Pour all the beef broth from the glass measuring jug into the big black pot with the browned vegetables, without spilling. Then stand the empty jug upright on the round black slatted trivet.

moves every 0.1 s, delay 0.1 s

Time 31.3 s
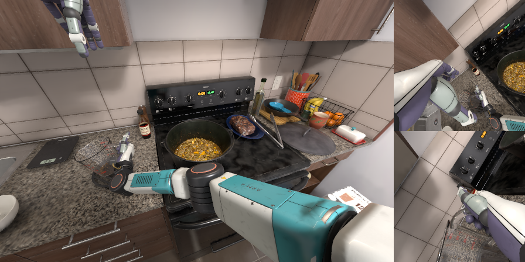C536 R408606372413488548548506588000t554600578i520531564m505527557r489525549l474528553e507582305 L443510342500600500531500405093t515510622i521397619m504395623r487394619l472398598e400514280

R510508499
R510509499500500501500t502500500
R510511498500500501500t504499501
R509512497t507497502
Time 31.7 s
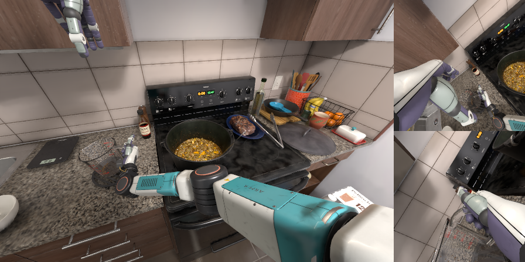C536 R412609372414485548547507588000t557599578i521531562m505527557r489525549l475528554e510585305 L443510342500600500531500405093t515510622i521397619m504395623r487394619l472398598e399514280

R507512499499500500500t508496502l498501496e502502500
R505512501
R504510501
R503509500
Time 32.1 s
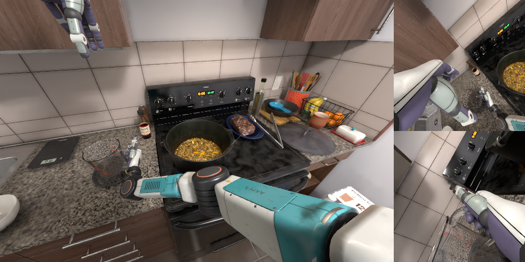C536 R415612372414482548547510588000t563597579i522530562m505527557r489525549l476527556e511586305 L443510343500600500531500405093t515510622i521397619m504395623r487394619l472398598e399514280

R501507499
hold
R498506499 L498500500
hold
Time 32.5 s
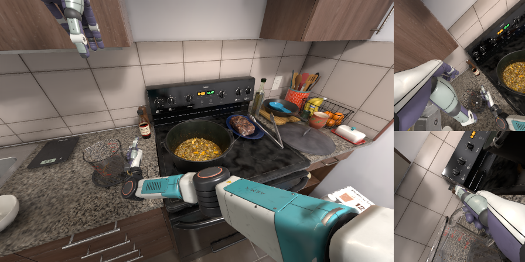C536 R415612372414482548547510588000t563597579i522530562m505527557r489525549l476527557e511586305 L443510342500600500531500405093t515510622i521397619m504395623r487394619l472398598e399514280

R499506499502500495500i500501495m500502495r500502496l498500496
R500506499i500504513m500503515r500502516l499504510
R501505499i500524538m500522545r500518545l497521530
R503503498i502551546m500557557r498549558l492544536
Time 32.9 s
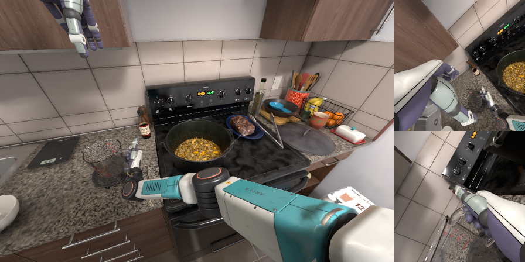C536 R415613371414483547547508588000t564596579i521535578m504531575r489527568l474532570e511586304 L443510342500600500531500405093t515510622i521397619m504395623r487394619l472398598e399514280

R505500497i502549532m501557541r497555543l494540526
R507500496i502536512m501543515r498541517l496526510e511507501
R507500496i501516502m499519502r499519504l497511502e512508500
R507500496m499508500r499510501l498507500
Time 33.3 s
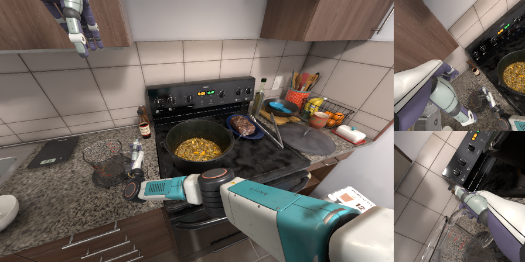C537 R418614370413485548547507588000t564596580i523586610m505589615r487581610l469572596e516588305 L443510342500600500531500405093t515510622i521397619m504395623r487394619l472398598e399514280

R508498496500500500500
R508499498 L501499499
R505500499 L500500500
R505500499
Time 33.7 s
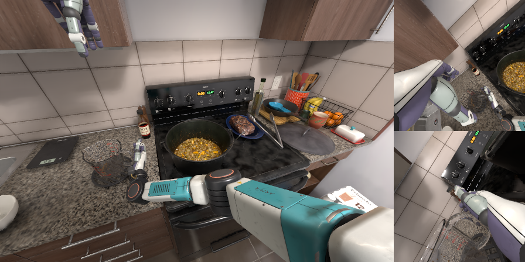C536 R421614369413485548547507588000t564596580i524588610m504592616r486587611l467577596e520589306 L443510342500600500531500405093t515510622i521397619m504395623r487394619l472398598e399514280

R506499498
R508498498
R510497497
R514495494
